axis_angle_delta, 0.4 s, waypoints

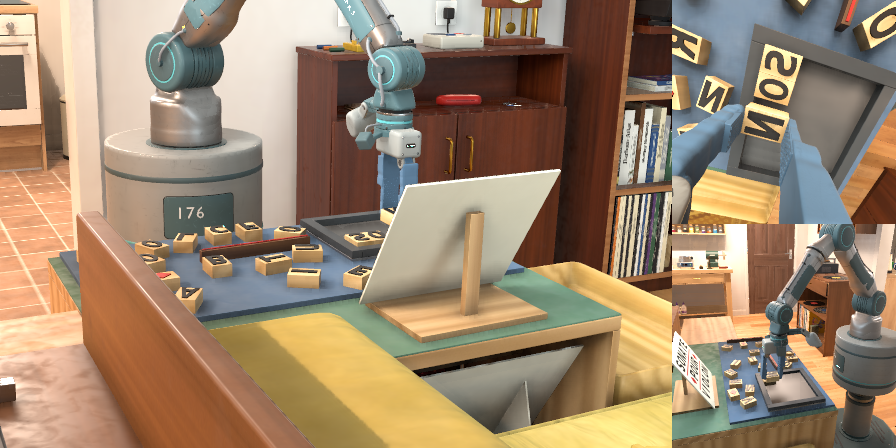R 518 277 77, 0 0 -100, -99 -12 0, 49. Base. Camera 2029 -358 515, -91 32 -28, 33 94 2

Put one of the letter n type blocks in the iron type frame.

position: 0.0 0.0 -0.3; rotation: 0.71 0.23 -0.67 0.3; gripper: 3.9
base: 0.0 0.0 0.0
